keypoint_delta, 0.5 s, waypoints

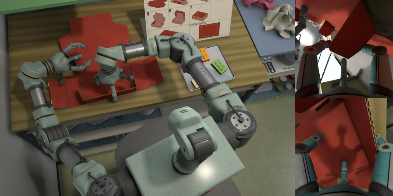R -119 1099 541, -1 100 -2, -67 -2 -74, 113, tips 0 -65 147, 59 34 147, -51 32 148. L -244 1033 658, 74 34 59, -58 76 29, 62, tips 0 40 147, 34 -19 147, -33 -19 147. Base. Camera 1116, 4 91 40, 100 -4 0

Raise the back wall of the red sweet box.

R498518501505497481525501504t500501501i499499500m503497502 L500480462531492478514496467t500496499i500500500m500500500 B500500500
